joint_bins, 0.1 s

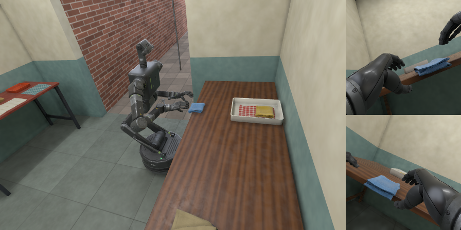R joints 39 56 -88 137 -50 -60 107, 376 -82 59, 62 41 -67, 69 12 71, 68, tips 15 5 125, 21 88 126, 4 88 125, -13 89 122, -28 90 109. L joints -30 -1 -1 120 -50 24 60, 365 122 22, 82 -39 -41, -45 0 -89, 64, tips 15 -8 124, 21 -86 125, 4 -87 125, -13 -87 122, -28 -89 109. Torso joints 253. Base. Camera 826 -1386 986, -33 75 -58, 94 31 -13

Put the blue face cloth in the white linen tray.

121 122 126 119 108 121 137 182 128 128 128 128 128 128 128 128 128 128 128 128 128 128 128 128 127 126 126 132 128 122 175 128 128 128 128 128 128 128 127 128 128 128 128 128 128 128 128 128 128 128
